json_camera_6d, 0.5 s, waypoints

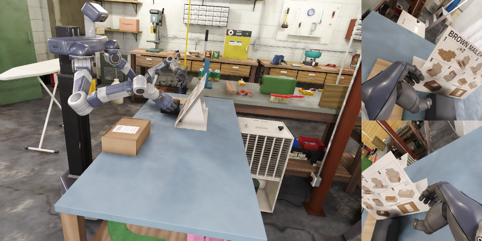R -63 -108 1278, 11 4 99, 85 52 -12, 45, tips 15 17 124, 21 77 125, 4 77 125, -12 77 122, -28 79 110. L 5 -291 1741, -13 72 -68, -90 -38 -23, 45, tips 15 -17 125, 21 -77 125, 4 -77 125, -12 -77 122, -28 -79 110. Base. Camera 575, 7 -92 -38
{"right": {"position": [-0.063, -0.108, 1.278], "rotation": [0.519, -0.854, -0.020, 0.848, 0.518, -0.116], "gripper": 0.045, "thumb": [0.015, 0.017, 0.124], "index": [0.021, 0.077, 0.125], "middle": [0.004, 0.077, 0.125], "ring": [-0.012, 0.077, 0.122], "little": [-0.028, 0.079, 0.110]}, "left": {"position": [0.005, -0.291, 1.741], "rotation": [0.425, -0.580, -0.695, -0.895, -0.383, -0.228], "gripper": 0.045, "thumb": [0.015, -0.017, 0.125], "index": [0.021, -0.077, 0.125], "middle": [0.004, -0.077, 0.125], "ring": [-0.012, -0.077, 0.122], "little": [-0.028, -0.079, 0.110]}, "base": [0.000, 0.000, 0.000]}

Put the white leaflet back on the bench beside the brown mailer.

{"right": {"position": [-0.064, -0.106, 1.275], "rotation": [0.519, -0.854, -0.023, 0.848, 0.518, -0.115], "gripper": 0.045, "thumb": [0.015, 0.016, 0.124], "index": [0.021, 0.077, 0.125], "middle": [0.004, 0.077, 0.125], "ring": [-0.012, 0.077, 0.122], "little": [-0.028, 0.079, 0.110]}, "left": {"position": [0.004, -0.291, 1.737], "rotation": [0.425, -0.578, -0.697, -0.895, -0.382, -0.229], "gripper": 0.045, "thumb": [0.015, -0.016, 0.125], "index": [0.021, -0.077, 0.125], "middle": [0.004, -0.077, 0.125], "ring": [-0.012, -0.077, 0.122], "little": [-0.028, -0.079, 0.110]}, "base": [0.004, 0.013, 0.002]}
